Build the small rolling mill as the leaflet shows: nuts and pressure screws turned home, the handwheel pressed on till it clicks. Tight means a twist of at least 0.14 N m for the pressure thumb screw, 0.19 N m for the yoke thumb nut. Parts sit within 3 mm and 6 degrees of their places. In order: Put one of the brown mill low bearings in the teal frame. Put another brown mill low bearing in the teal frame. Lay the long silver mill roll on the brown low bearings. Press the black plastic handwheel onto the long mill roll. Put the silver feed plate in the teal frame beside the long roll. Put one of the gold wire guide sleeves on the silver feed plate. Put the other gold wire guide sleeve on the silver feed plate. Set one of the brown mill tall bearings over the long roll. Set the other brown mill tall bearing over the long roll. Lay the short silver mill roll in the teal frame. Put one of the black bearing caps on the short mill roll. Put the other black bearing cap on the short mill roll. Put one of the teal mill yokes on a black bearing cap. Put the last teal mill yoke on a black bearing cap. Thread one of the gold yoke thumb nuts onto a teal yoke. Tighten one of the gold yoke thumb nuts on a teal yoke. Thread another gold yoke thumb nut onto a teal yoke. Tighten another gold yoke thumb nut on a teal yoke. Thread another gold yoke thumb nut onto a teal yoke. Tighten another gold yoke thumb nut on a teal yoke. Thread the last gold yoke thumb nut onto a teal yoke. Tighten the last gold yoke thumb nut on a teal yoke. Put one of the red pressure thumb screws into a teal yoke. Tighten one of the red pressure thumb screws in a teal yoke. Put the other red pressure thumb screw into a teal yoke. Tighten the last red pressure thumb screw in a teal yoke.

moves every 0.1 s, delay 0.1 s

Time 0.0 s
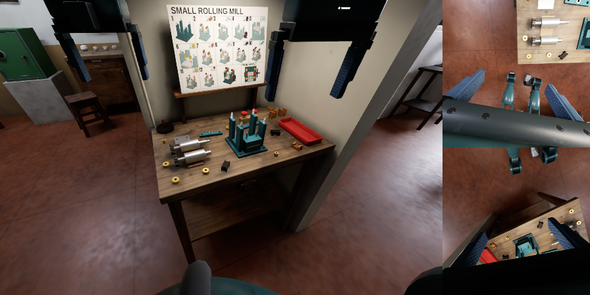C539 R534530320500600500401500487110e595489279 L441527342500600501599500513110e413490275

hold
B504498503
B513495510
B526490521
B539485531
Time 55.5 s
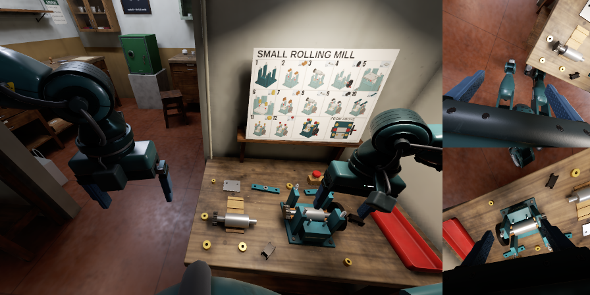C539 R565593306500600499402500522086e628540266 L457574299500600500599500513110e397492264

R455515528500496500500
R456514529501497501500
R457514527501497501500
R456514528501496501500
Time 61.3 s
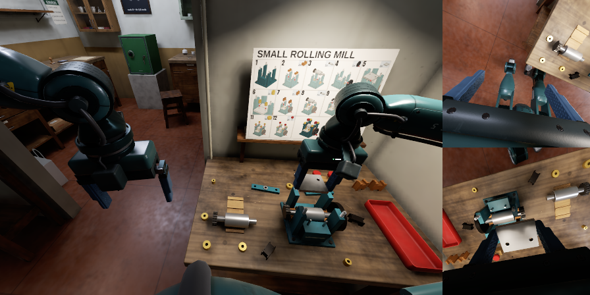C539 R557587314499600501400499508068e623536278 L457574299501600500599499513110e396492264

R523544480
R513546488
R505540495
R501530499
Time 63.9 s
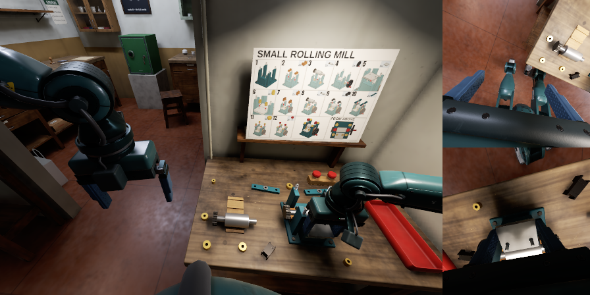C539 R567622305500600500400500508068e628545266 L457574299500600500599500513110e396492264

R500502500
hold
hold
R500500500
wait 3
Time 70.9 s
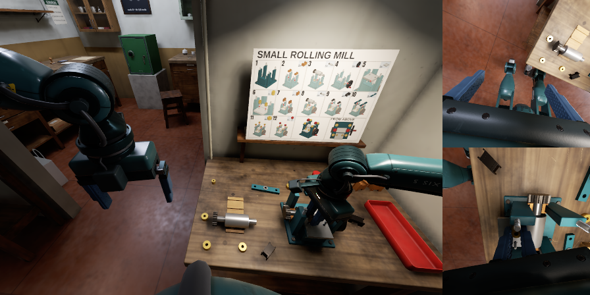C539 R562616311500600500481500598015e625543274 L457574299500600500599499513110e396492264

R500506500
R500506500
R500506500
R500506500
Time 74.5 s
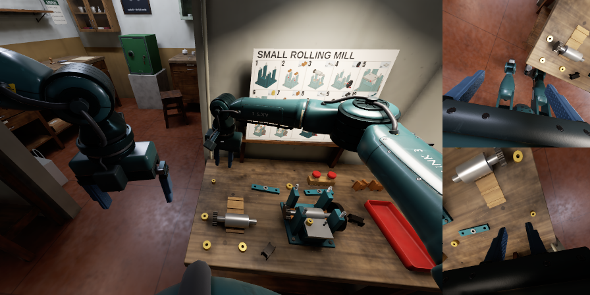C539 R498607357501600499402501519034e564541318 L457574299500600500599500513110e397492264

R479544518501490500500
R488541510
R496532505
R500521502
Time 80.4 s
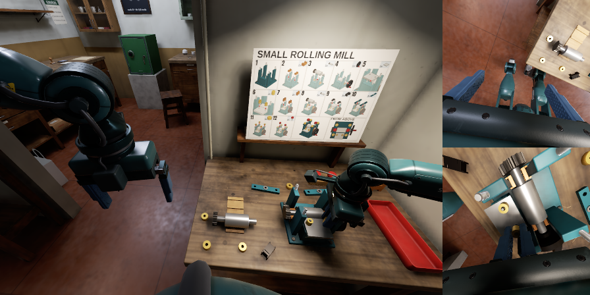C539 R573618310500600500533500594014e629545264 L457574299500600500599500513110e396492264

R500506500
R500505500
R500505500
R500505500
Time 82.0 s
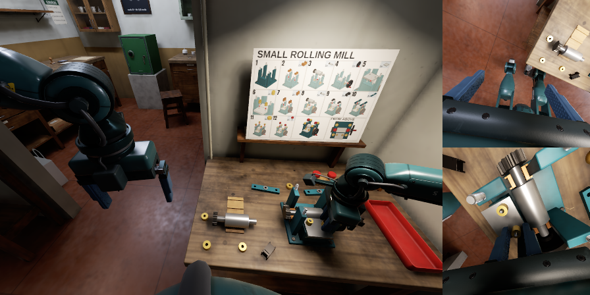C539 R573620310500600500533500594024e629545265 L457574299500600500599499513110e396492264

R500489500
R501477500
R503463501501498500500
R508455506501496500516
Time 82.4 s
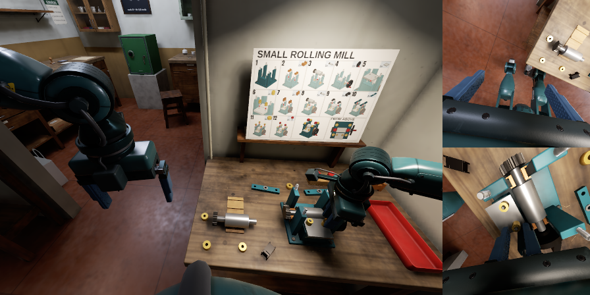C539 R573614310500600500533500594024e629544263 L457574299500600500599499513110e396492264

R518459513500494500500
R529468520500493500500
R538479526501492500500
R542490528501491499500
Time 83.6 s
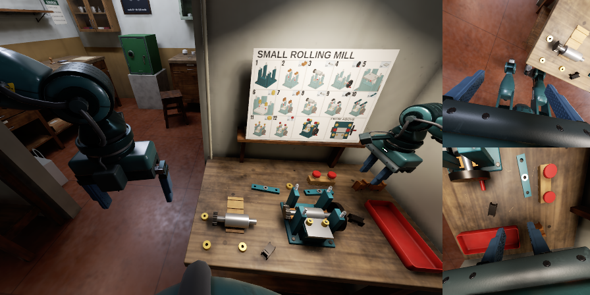C539 R618604342499600505494495600040e629543264 L457574299500600500599499513110e396492264

R539522527502491499500
R536526525501492500500
R530527521501494500500
R521526515501495499500
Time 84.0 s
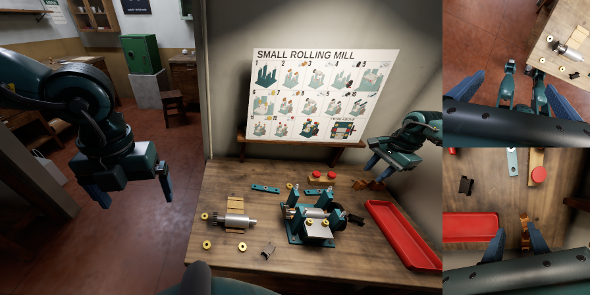C539 R633613352498600506482494598040e625544274 L457574299500600500599499513110e396492264

R512521509501497499500
R506515505
R502508502
hold
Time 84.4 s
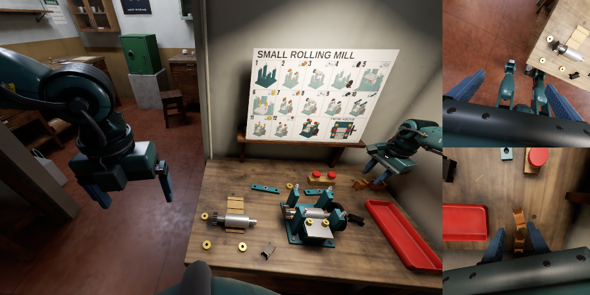C539 R638621356499600507478493597040e621547281 L457574299500600500599499513110e396492264

hold
hold
R499511503501499500500
R498521506
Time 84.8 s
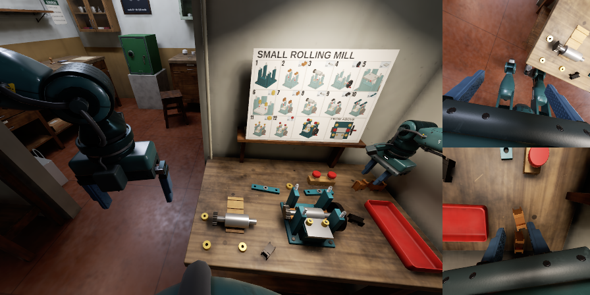C539 R638622356499600507478493597040e621548282 L457574299500600500599499513110e396492264

R498525506
R499521505501500500500
R500515503
R500510502
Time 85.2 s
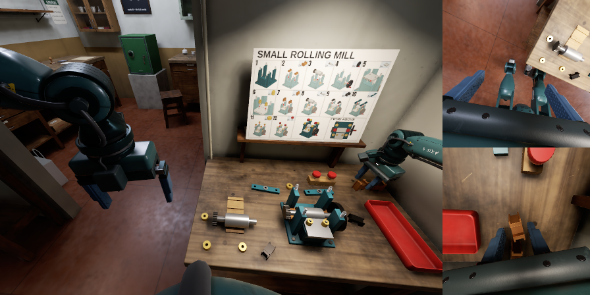C539 R638631358499600508478492597040e618552285 L457574299500600500599500513110e396492264

R499506501
R500503501500500500460
hold
hold
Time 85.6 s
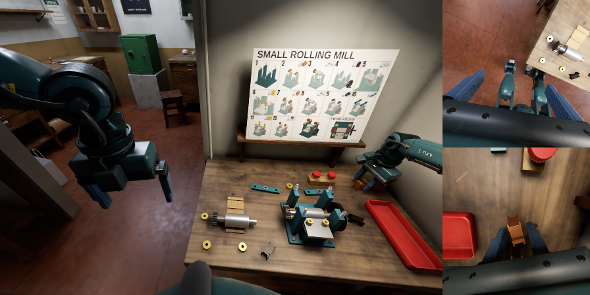C539 R638634358498600508478492597033e617553287 L457574299500600500599499513110e396492264

hold
hold
hold
R500498501
R499488500500499500500
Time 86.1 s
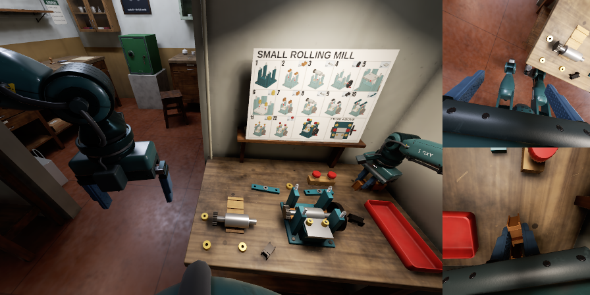C539 R638634358498600508477492597021e617553287 L457574299500600500599499513110e396492264

R497475498500496500500
R487461491499489500500
R475455483499481500500
R463459476499475499500
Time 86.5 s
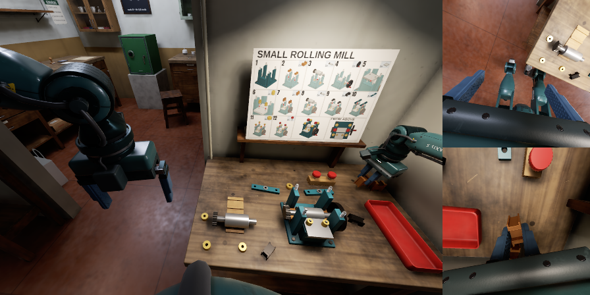C539 R635624357498600507470492595021e620549282 L457574299500600500599500513110e396492264

R456467471498470499500
R452474468497467499500
R451479467497465499500
R451481467498465499500
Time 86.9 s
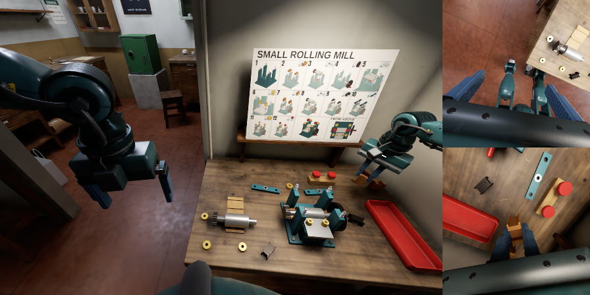C539 R618610346498600504434495575021e627544269 L457574299500600500599500513110e396492264

R450481466498465499500
R450482467498467498500
R451484468498470498500
R455487470499476499500
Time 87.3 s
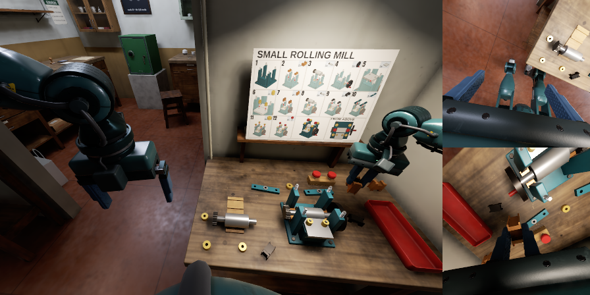C539 R598602332499600502407499536021e629543263 L457574299500600500599500513110e396492264

R462493475499483500500
R475501484499489500500
R486508491499494500500
R494507496
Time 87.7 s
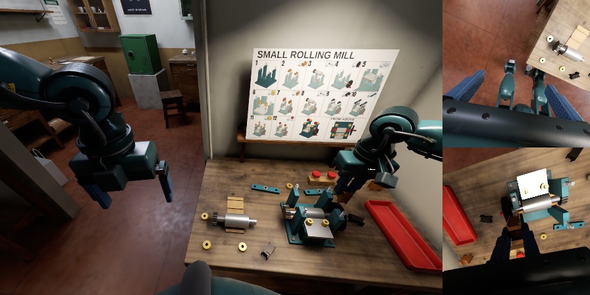C539 R583599322500600501400500509021e629543263 L457574299500600500599500513110e396492264

hold
hold
hold
R500500500
R500501500
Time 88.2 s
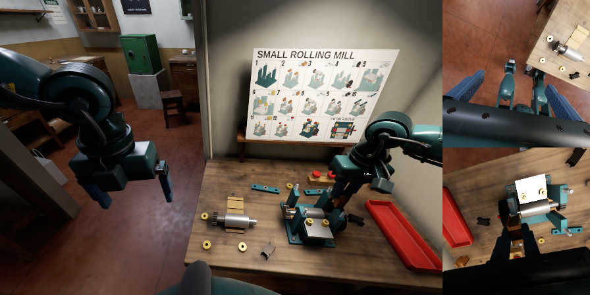C539 R581601320500600500400500508021e629543263 L457574299500600500599500513110e396492264

R500502500
R500504500
R500505500
R500505500
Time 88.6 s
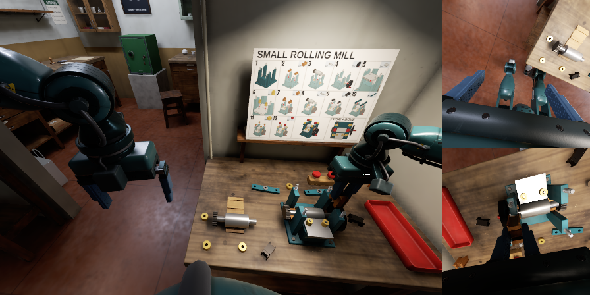C539 R581602321500600500400500508021e629543263 L457574299500600500599500513110e396492264

R500505500
R500505500
R500505500
R500503500
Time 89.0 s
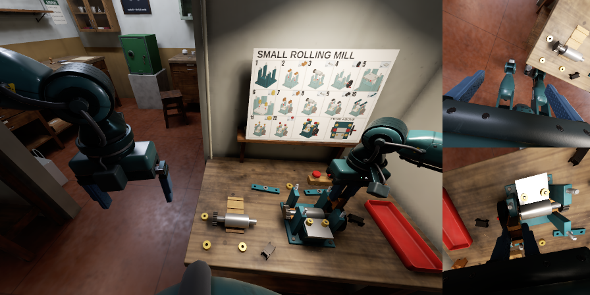C539 R581604321500600500400500508021e629544263 L457574299500600500599500513110e396492264

hold
hold
R500513500
R500527500e499500504
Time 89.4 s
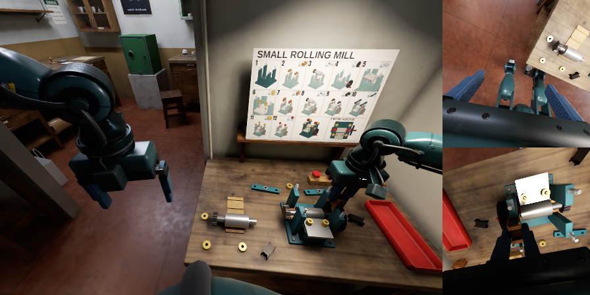C539 R581605321500600500400500508021e629544263 L457574299500600500599499513110e396492264

R501532500
R500528500
R500519500
R500509500
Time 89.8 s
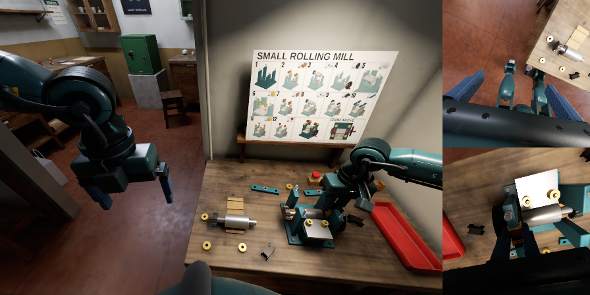C539 R581618321500600500400500508021e629545265 L457575299500600500599500513110e397492264

hold
R500501500500500500510
R500501500500500500505
hold
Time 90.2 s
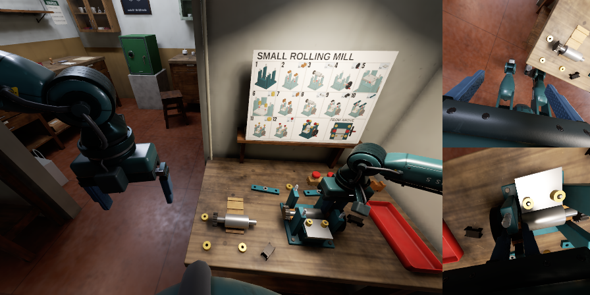C539 R581621321500600500400500508024e628546266 L457575299500600500599500513110e397492264

hold
R500498499
R500488500
R501475500
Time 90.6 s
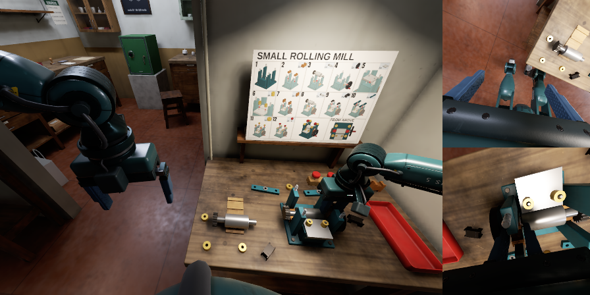C539 R581621320500600500400500508026e628546266 L457575299500600500599500513110e397492264

R503460502
R508452504500500500514
R525462512500504500500
R542479521501509500500
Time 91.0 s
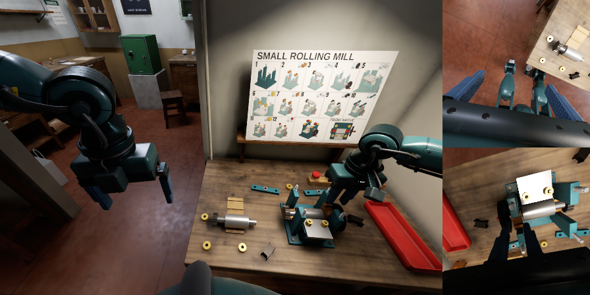C539 R583606321500600501400500508027e629544263 L457575299500600500599499513110e397492264

R552492526503520501500
R553498527504530500500
R554501527505538499500
R554501528507543499500
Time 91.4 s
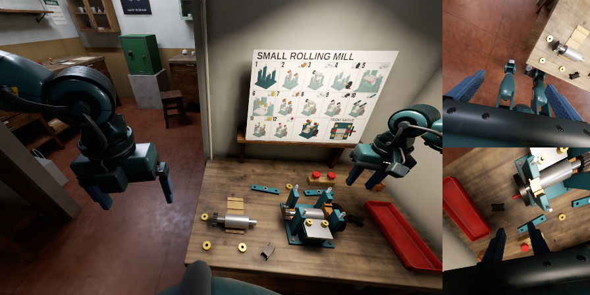C539 R602600331500600504406499534040e630543260 L457575299500600500599500513110e396492264

R554502528507546498500
R554503527506546496500
R554506527505546495500e494499520 Le500500499
R554510526505544495500e492498525
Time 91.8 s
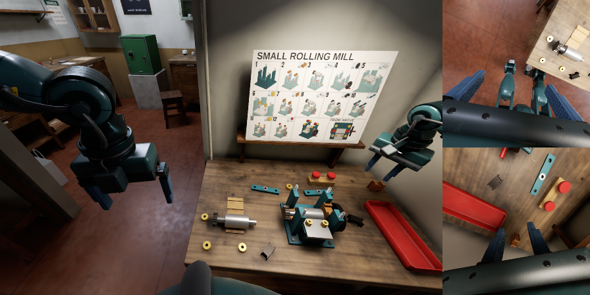C539 R625601343507599510444496583040e629544263 L457575299500600500599499513110e396492264

R551519524505539494500e489500529 Le500499499
R546530521503533495500
R532535515502521496500
R519537509501510497500
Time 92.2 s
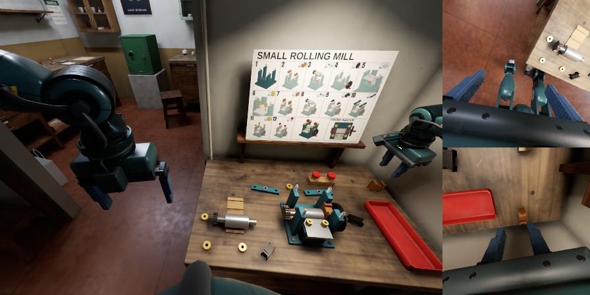C539 R646608353519598508497492600040e625544275 L457575299501600500599499513110e397492264

R509531505
R503522503
R501511501
hold
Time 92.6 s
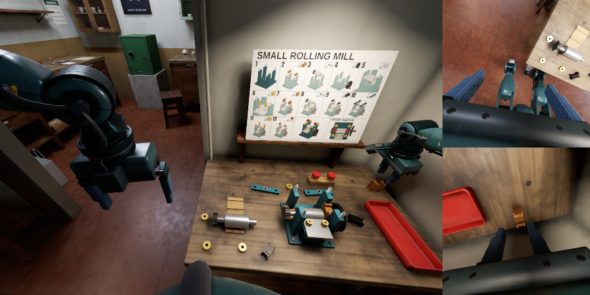C539 R651621355522597507506492599040e621548281 L457575299500600500599500513110e397492264

hold
hold
R502511503501500500500
R504521506
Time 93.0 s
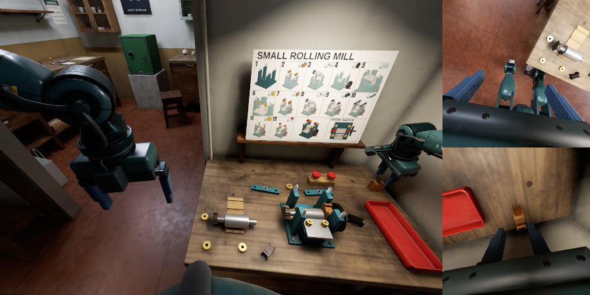C539 R651622355522597507505491599040e621548281 L457575299500600500599500513110e397492264

R505525506
R506521505
R505515503501500500500
R503510502
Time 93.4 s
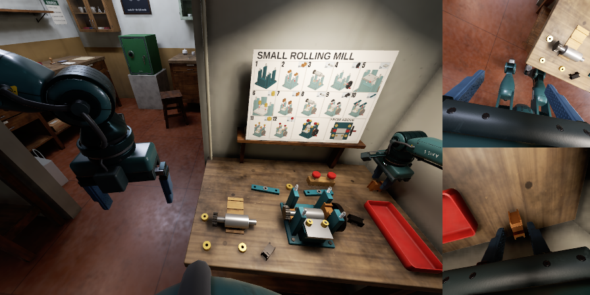C539 R653631357522597508506491599040e617553286 L457575299500600500599500513110e397492264

R501506501
R500503501500500500460
R501501501
hold
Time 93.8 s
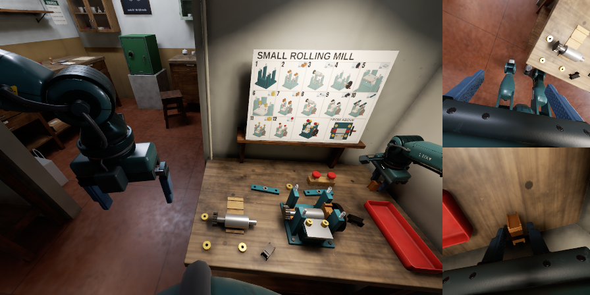C539 R654634358522597508506490599034e615555288 L457575299500600500599499513110e397492264

hold
hold
hold
R500498500
R500488500
